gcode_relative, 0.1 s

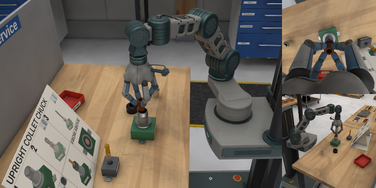R 438 106 162, 0 1 -100, 91 41 1, 27, tips 0 -23 157, 23 0 157, 0 23 157, -23 0 157. Base. Camera 381 1015 834, 5 -81 -58, -100 -2 -5

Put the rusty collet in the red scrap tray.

G91 G1 X17.5 Y-9.7 Z1.5 A0.0 B0.0 C0.0 S11.7
M100 (thumb) 0.0 2.0 -1.0
M100 (index) -3.0 0.0 -2.0
M100 (middle) 0.0 -3.0 -2.0
M100 (ring) 3.0 0.0 -2.0
